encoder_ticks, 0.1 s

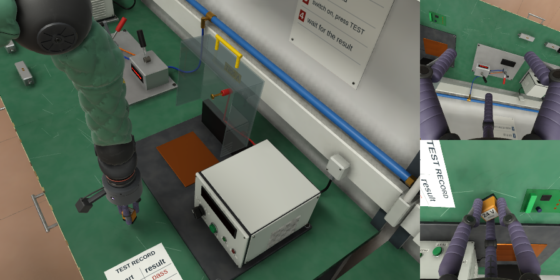R joints 51 32 49 80 -76 13 35, 313 -449 50, 0 0 -100, 19 98 0, 26. L joints -30 49 -6 74 -18 74 37, 573 -77 529, 0 0 -100, 0 100 0, 102. Torso joints 468. Camera -152 -700 861, 67 10 -73, 19 -98 5
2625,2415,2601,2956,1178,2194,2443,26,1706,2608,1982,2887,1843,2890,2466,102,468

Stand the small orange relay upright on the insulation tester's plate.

2605,2457,2506,2995,1256,2205,2384,20,1706,2609,1982,2886,1843,2890,2467,102,468
